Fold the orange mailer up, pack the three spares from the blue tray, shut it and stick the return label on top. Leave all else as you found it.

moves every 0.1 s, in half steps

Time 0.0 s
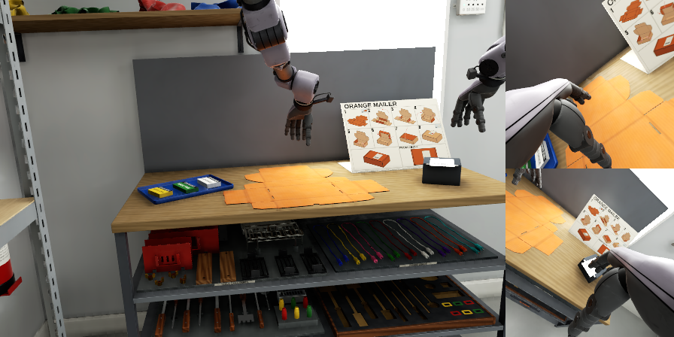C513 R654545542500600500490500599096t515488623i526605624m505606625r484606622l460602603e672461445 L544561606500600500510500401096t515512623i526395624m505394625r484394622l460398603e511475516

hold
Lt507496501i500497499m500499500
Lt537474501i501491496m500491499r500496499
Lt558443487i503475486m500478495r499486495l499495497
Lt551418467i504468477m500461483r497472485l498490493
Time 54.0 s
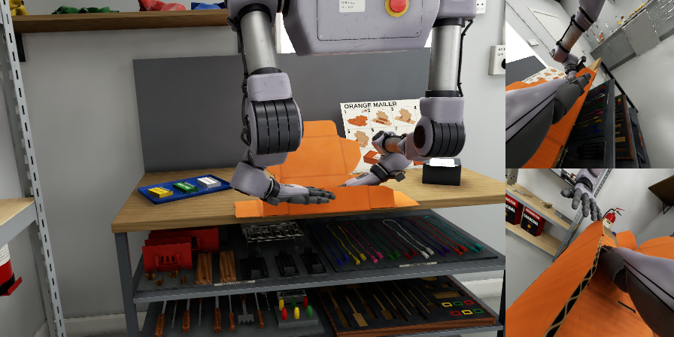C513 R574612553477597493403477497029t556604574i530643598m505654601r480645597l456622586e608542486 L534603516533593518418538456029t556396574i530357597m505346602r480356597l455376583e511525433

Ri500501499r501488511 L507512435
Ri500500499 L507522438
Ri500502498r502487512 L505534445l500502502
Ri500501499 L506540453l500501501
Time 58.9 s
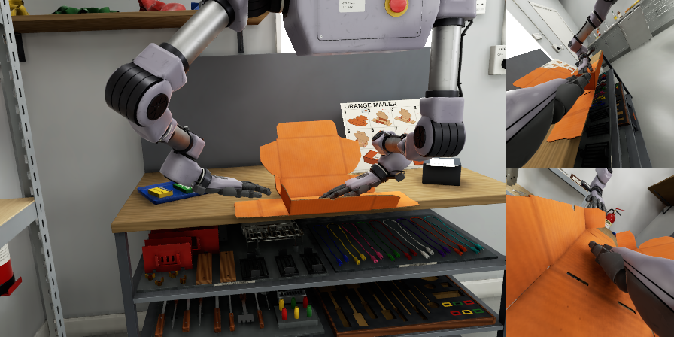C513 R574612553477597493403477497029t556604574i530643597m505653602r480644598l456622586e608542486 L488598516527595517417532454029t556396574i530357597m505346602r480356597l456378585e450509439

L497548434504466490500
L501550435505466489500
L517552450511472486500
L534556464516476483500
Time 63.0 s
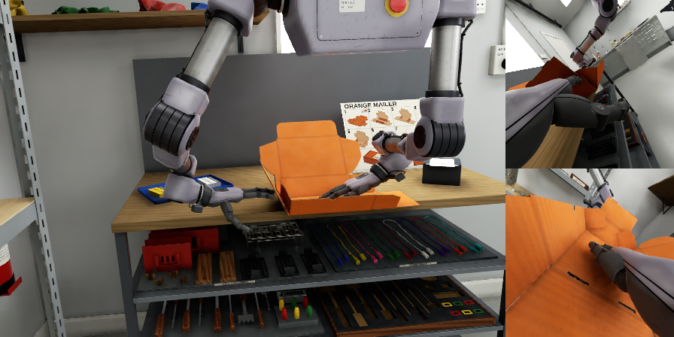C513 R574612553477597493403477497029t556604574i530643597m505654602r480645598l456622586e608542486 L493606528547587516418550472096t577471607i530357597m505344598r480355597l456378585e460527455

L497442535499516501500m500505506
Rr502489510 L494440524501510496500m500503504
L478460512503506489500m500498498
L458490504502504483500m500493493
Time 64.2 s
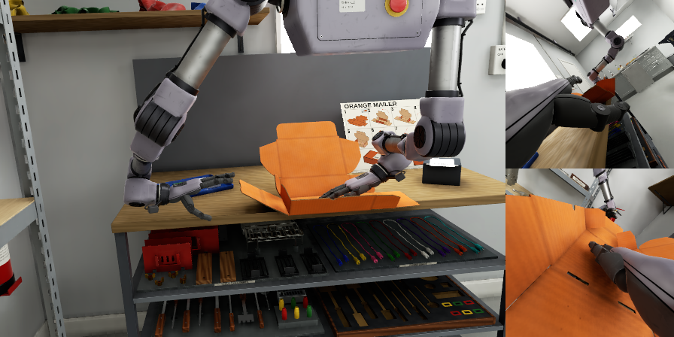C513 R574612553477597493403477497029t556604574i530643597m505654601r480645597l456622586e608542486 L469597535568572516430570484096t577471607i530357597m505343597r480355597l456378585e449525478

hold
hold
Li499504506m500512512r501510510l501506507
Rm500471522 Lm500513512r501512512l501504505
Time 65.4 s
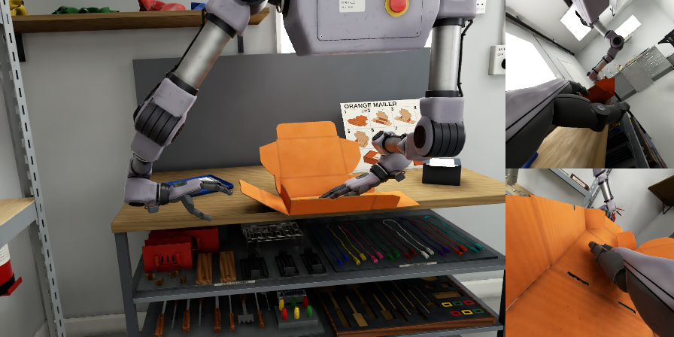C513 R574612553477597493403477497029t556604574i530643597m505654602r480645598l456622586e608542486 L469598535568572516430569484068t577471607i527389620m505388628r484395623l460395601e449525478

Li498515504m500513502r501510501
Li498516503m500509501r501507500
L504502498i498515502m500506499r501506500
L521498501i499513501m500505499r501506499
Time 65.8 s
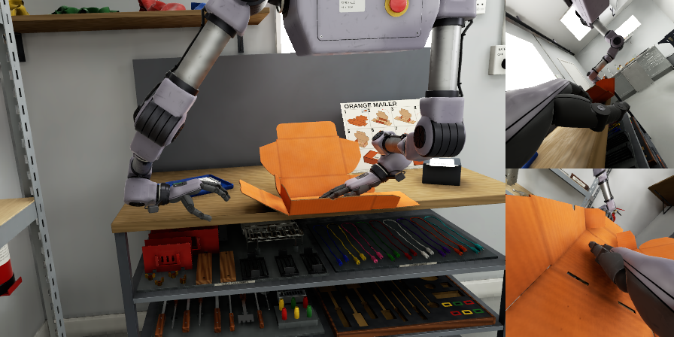C513 R574612553477597493403477497029t556604574i530643597m505654602r480645597l456622586e608542486 L469598535568572516430569484052t577471607i525406625m505402630r485405624l460398603e449525478

L538494503m500505499r500505499l500501501
L544492503m500505499r500505499
L544492503m500505498r500505499l500500501
L547488503m500504498r500504499
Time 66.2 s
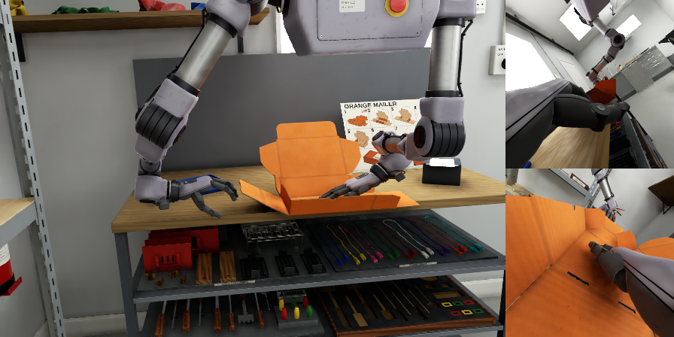C513 R574612553477597493403477497029t556604574i530643597m505654602r480645597l456622586e608542486 L477596536567572516430569484043t577471607i524416625m505410628r486413623l460399603e451526473

L547482503499498499500m500504498r500503499
L547462500500494497500m500505498
L545446496501488496500m500504498
L542454487504476493500m500504498
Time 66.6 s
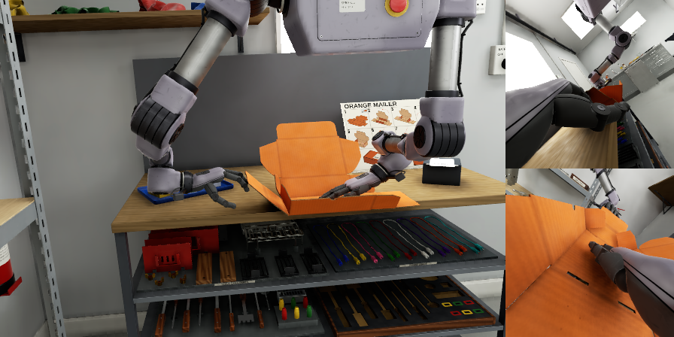C513 R574612553477597493403477497029t556604574i530643597m505654602r480645597l456622586e608542486 L486588537568571518431570481040t577472607i524416625m505416626r486416622l461399604e450523464

L538472481507468490500m500503497
L535484478507464490500m500502498
L536488479508462491500m500499500
L539498482508464491500i500499500m500497502
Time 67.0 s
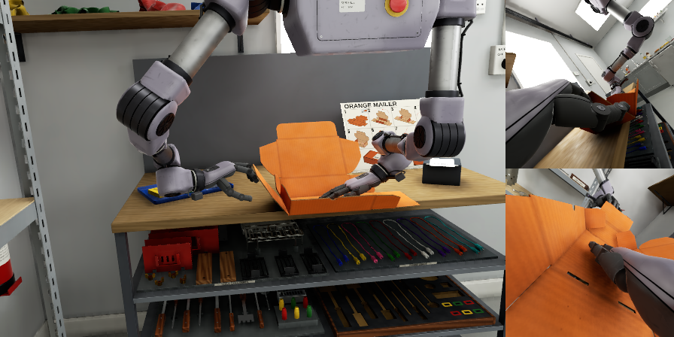C513 R574612553477597493403477497029t556604574i530643597m505654602r480645597l456622586e608542486 L494583534565566539442575468039t577472607i524417625m505419623r486416622l461399604e449517451

L545510485508464491500i500499501
L548520487508464491500i500498501
L548522487507464493500i500498501
L551522487508464494500i500498500
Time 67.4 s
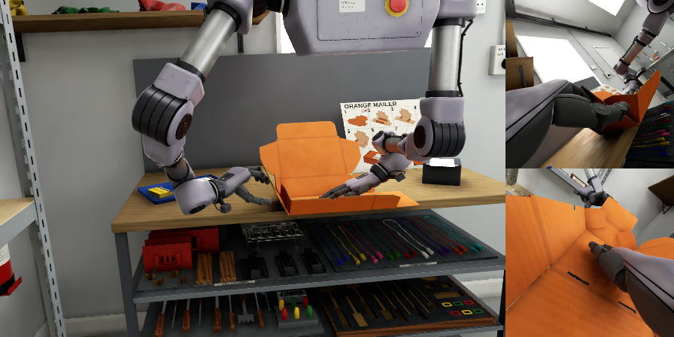C513 R574612553477597493403477497029t556604574i530643597m505654601r480645597l456622586e608542486 L503586533555560558457580459041t577472607i524415626m505416625r486416622l461399604e461520441

L555520486508464494500i500499499
L555516491508466494500
L548510501507472496500i500499498
L532496522504484498500i500500499
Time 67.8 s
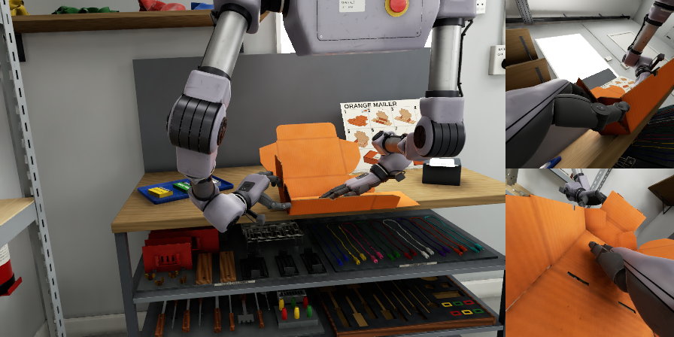C513 R574612553477597493403477497029t556604574i530643597m505654601r480645597l456622586e608542486 L513589532541554574471584455041t577472607i524416625m505416625r486416622l461399604e478524435

L512482539i500501499
L504476545500506500500t500499500i500500501
L514482541500514500500t500499500i500500502
Rr502489511 L526490530499522501500i500502502
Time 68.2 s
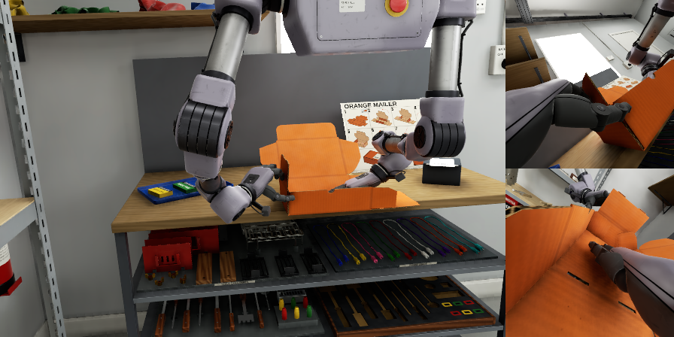C513 R574612553477597493403477497029t556604574i530643597m505654601r480645597l456622586e608542486 L515585540543553573470585456042t579474607i524418625m505416625r486416622l461399604e479526438

L537498524497530503500i500500501
L544506520494534503500i501494501
L544512517493532504500t496497502i501487500
L531512510496520504500
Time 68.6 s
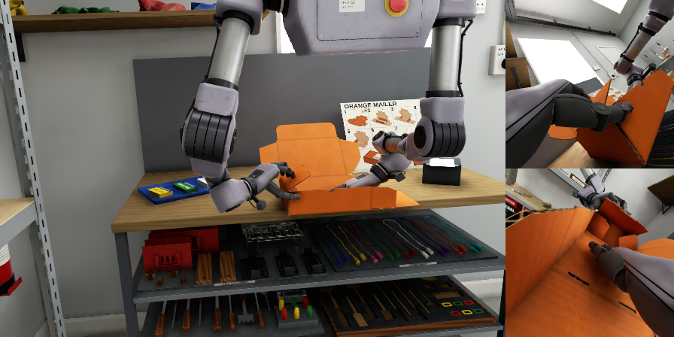C513 R574612553477597493403477497029t556604574i530643597m505654602r480645598l456622586e609542486 L523586544557556560458583462045t580475606i524414626m505416625r486416622l461399604e481530444

hold
Lt498497501i499507500
L504504498499500501500t498497501i499509500
Lt497497501m500500501
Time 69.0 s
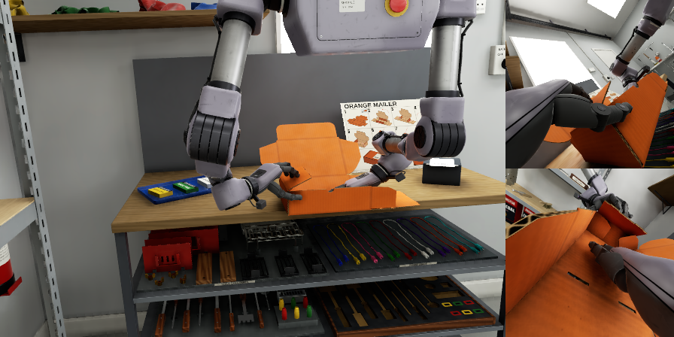C513 R574612553477597493403477497029t556604574i530643597m505654601r480645597l456622586e609542486 L524586544559557558456582463047t579475607i524411626m505416625r486416622l461399604e482531445

Lt496497502i499506500
R511524491m500471522r502489510
R511500491
R514468491497500480500
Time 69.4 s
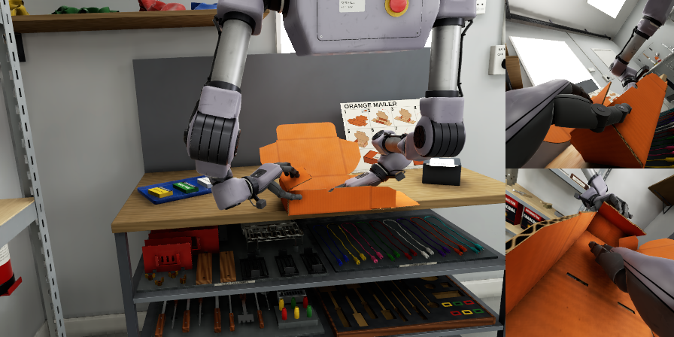C513 R574611553478597493402478497028t556604574i530643597m505651604r480642600l456622586e608542485 L524586544559557557456582463045t577474608i524412625m505416626r486416622l461399604e482531445

R523436497503498489500r501491508
R528414505509496503500m500482512r500500501
R529402513513496512500m500505497r499507494 Lt501498499m500500499
R527400515513498515500m500523484r499509492 Lt503497497
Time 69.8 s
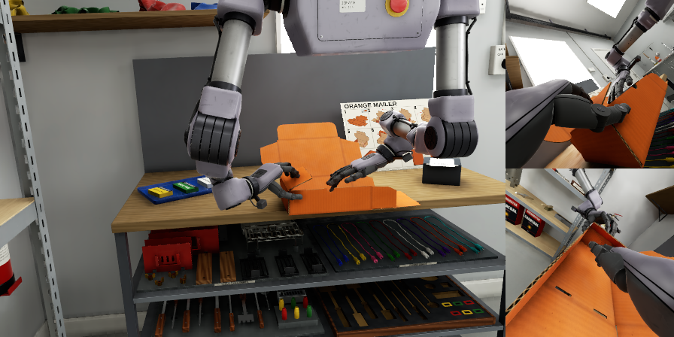C513 R579594554476597498403476494016t556604574i530643597m505628622r481637605l456622586e614542480 L525586544559557558456582463045t577474608i524412625m505416626r486416622l461399604e482531445

R519414532512496514500m500524481r499508492 Lt504497497
R509430558510496512500m500516485 Lt502498498i500505500
R498446584509496511500m500507493 Lt499500500
R493458598507496510500 Lt497500502
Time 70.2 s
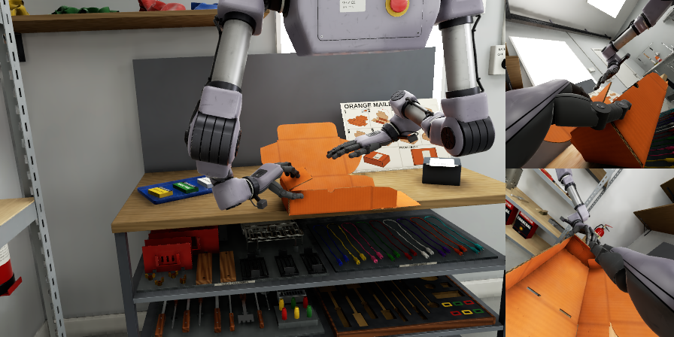C513 R581578565467594505406468489029t556604574i530643597m505653603r480645598l456622586e625542489 L525586544559557558456582463042t580472605i524413625m505416625r486416622l461399604e482531445

R490466604506496508500 Lt495501504i499506500
R490468604504496507500 Lt493501505
R490466604506496505500 Lt493500505
R490466604506496505500 Lt495500503i499507500
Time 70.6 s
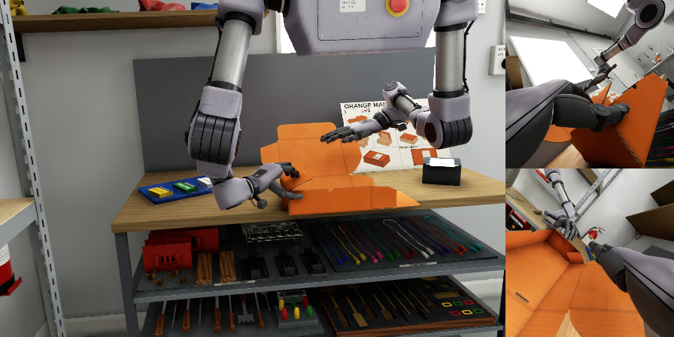C513 R579571588462592508408463485029t556604574i530643597m505654602r480645598l456622586e623541511 L525586544559557558457582463043t576473609i524413625m505416625r486416622l461399604e482531445

R490464604506496505500 Lt498498501
R490460601506498505500
R491454596
R494448591503502500500
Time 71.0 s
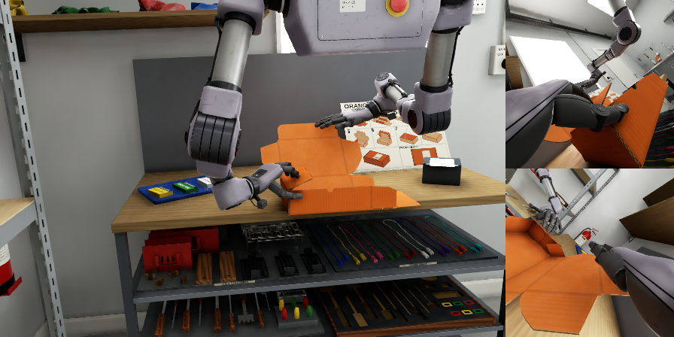C513 R576562609458590510410460482029t556604574i530643597m505654602r480645598l456622586e620534533 L525586544559557558457582463042t575472609i524414625m505416625r486416622l461399604e482531445

R497454582504512493500
R499466574507524484500
R498476567509530481500
R499478565509532481500
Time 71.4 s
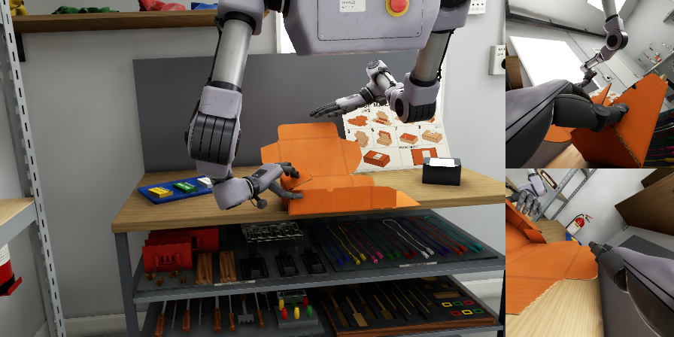C513 R576554626468593518405469493029t556604574i530643597m505654602r480645598l456622586e615529543 L525586544559557558456582463041t575472609i524414625m505416625r486416622l461399604e482531445

R498494575508524486500 Lt504498497
R495518584505514491500 Lt506497496
R495552569 Lt507497495
R497580535 Lt503498497
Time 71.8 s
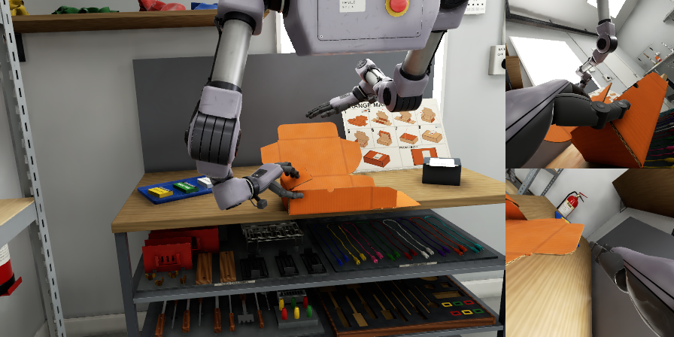C513 R576557643477594524403475504029t556604574i530643597m505654602r480645598l456622586e609522553 L525586544559557558456582463040t581470605i524415625m505416625r486416622l461399604e482531445

R502576486501500499500 Lt500499500
R505542442 Lt497500502
R508504419 Lt493501505
R505468416501498501500 Lt490501507
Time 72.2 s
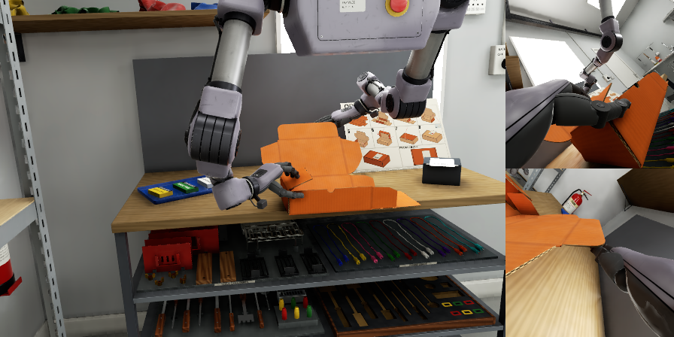C513 R577567634478594525403476504029t556604574i530643597m505653602r480645598l456622586e610528544 L525586544559557558456582463039t580470606i524415625m505416625r486416622l461399604e482531445

R503450421500492503500 Lt489501507
R501450421500486506500 Lt491500505i499507500
R498456421500482508500 Lt496498502i499508499
R498460421500480508500 Lt502496497i499508499
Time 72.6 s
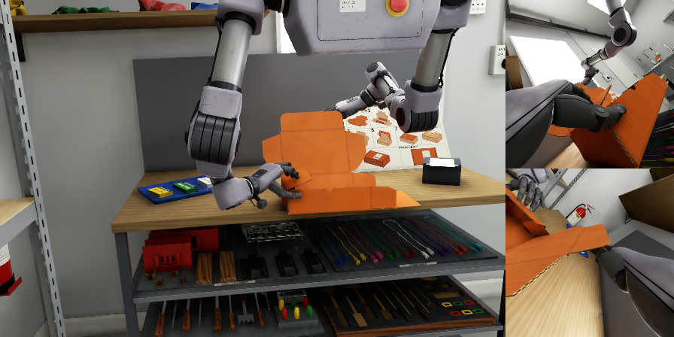C513 R577556617472593524404473495029t556604574i530643597m505653602r480645598l456622586e614535532 L525586544559557557457582463039t571470611i524417625m505416625r486416622l461399604e482531445

R496466417497478509500
R496470411497478509500 Lt505496495
R497480410497480509500 Lt505497496
R497488410499480510500 Lt505498496i500504500
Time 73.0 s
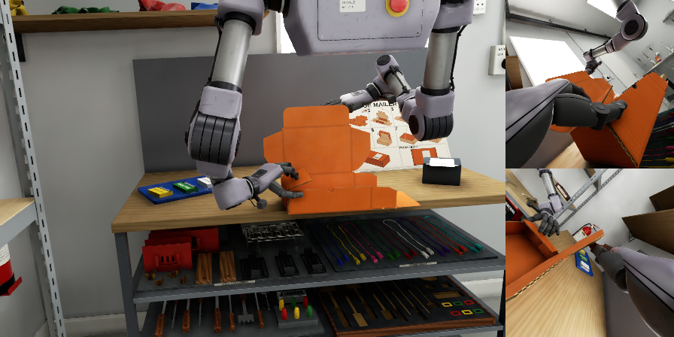C513 R576550598464591520407467481029t555604574i530643597m505653602r480645598l456622586e619539521 L525586544559557558456582463034t577467606i524419625m505416625r486416622l461399604e482531445

R497496439499486507500 Lt502500499
R499500475 Lt498502502
R500500497 Lt493504505i500504500
hold
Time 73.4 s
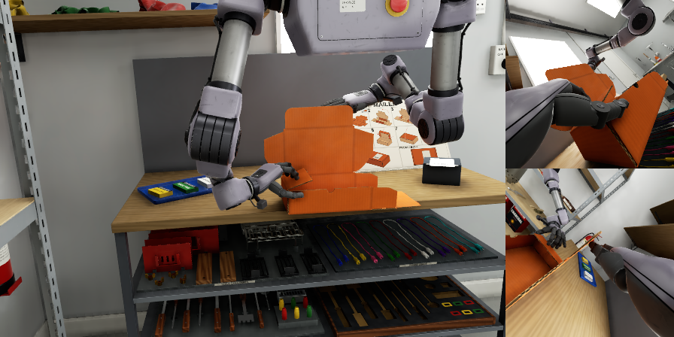C513 R575549590460590517410465476029t555604574i530643597m505653602r480645598l456622586e622540516 L525586544559557558456582463036t578468606i524419625m505416625r486416622l461399604e482531445

hold
hold
hold
R500500503
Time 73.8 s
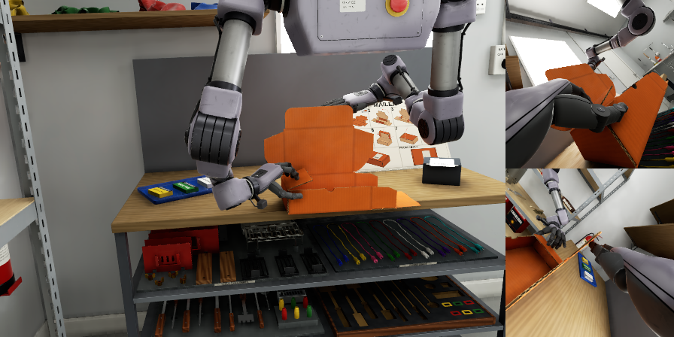C513 R575549590460590517410465476029t555604574i530643597m505653602r480645598l456622586e622540516 L525586544559557557456582463038t574471608i524419625m505416625r486416622l461399604e482531445

hold
R500500503
hold
hold
L504514507500502500500
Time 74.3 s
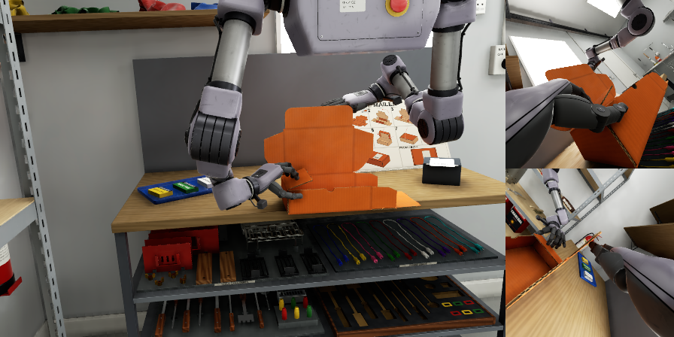C513 R575549591460590517410465476029t555604574i530643597m505653602r480645598l456622586e622540516 L525586544559557557456582463038t574471608i524419625m505416625r486416622l461399604e482531445

L509526514500506500500
L509532514
R502500507 L506530505
R507502534499504499500 L501520499
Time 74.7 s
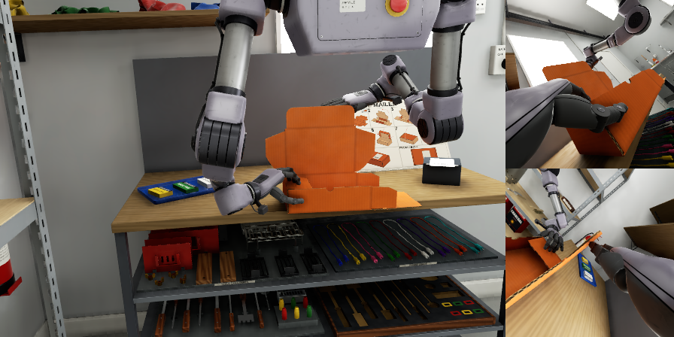C513 R575549591460590517410465476029t555604574i530643597m505653602r480645598l456622586e622540517 L526591546560557556456582465038t574471609i524419625m505415625r486415622l461399604e485534450

R515498563500510497500 L500510500
R514474560501510499500 Lt505499497
R510450537501506499500 Lt507498495m500501501r500503500
R505436494500500500500 Lt508497494m500502501r500505500
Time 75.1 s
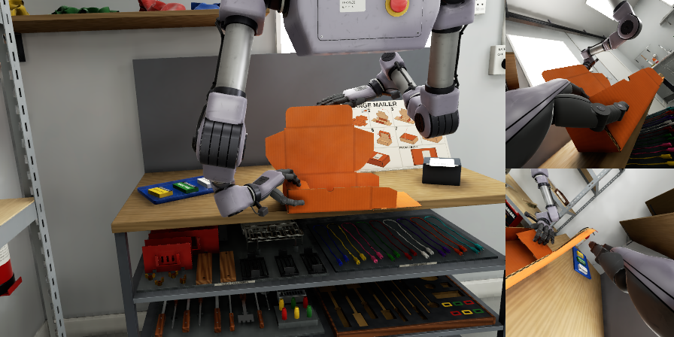C513 R578544602462591519408466481029t555604574i530643597m505653602r480645598l456622586e623537526 L526592546560557556456582465037t578470606i524420625m505415625r486414622l461399604e485535451

R504436455 L499504499499502501500t501499499r501506500
R506458421497498503500 L499504499497512506500t497500502m500502500r501506499
R509484404494498503500 L496502502495524509500r501506499
R514502395490500505500 L494502503492530509500t497501502m500502499
